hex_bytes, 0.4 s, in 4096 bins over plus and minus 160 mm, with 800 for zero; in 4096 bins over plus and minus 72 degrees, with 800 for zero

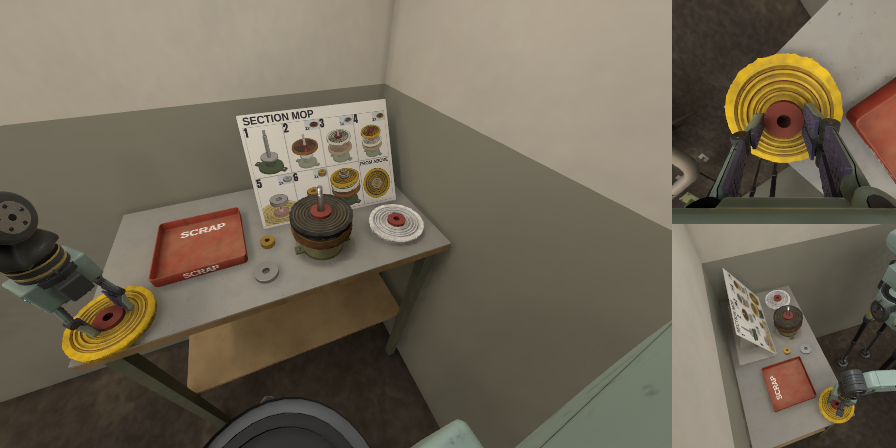R -443 454 232, 0 100 0, 35 0 94, 48. Camera 1315, 0 68 73, 100 0 0

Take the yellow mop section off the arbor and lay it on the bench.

7FB7FD80D80080080076D
